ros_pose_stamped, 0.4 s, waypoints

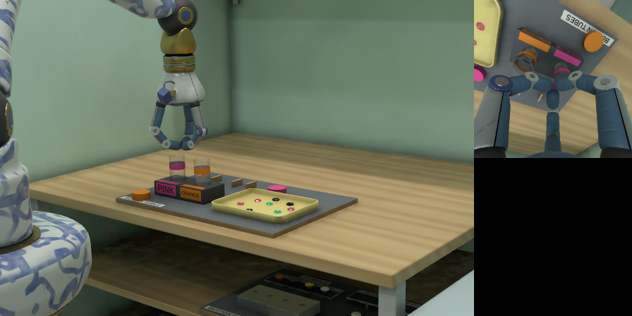R 527 134 99, 0 0 -100, -6 100 0, 6, tips 0 -10 132, 10 5 132, -10 6 132. Base. Camera -382 -1025 406, 65 72 -22, 74 -67 -3
pose: {position: {x: 0.5275, y: 0.1344, z: 0.0988}, orientation: {x: -0.029, y: 1.000, z: 0.000, w: 0.001}}
gripper: {position: 0.0062}
thumb: {thumb_x: 0.0000, thumb_y: -0.0101, thumb_z: 0.1323}
index: {index_x: 0.0102, index_y: 0.0054, index_z: 0.1320}
middle: {middle_x: -0.0103, middle_y: 0.0057, middle_z: 0.1319}
base: {forward: 0.0000, left: 0.0000, turn_left: 0.000}

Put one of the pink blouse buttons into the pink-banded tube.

pose: {position: {x: 0.5254, y: 0.1517, z: 0.0893}, orientation: {x: -0.029, y: 1.000, z: 0.003, w: -0.003}}
gripper: {position: 0.0000}
thumb: {thumb_x: 0.0000, thumb_y: -0.0053, thumb_z: 0.1292}
index: {index_x: 0.0043, index_y: 0.0026, index_z: 0.1281}
middle: {middle_x: -0.0042, middle_y: 0.0017, middle_z: 0.1271}
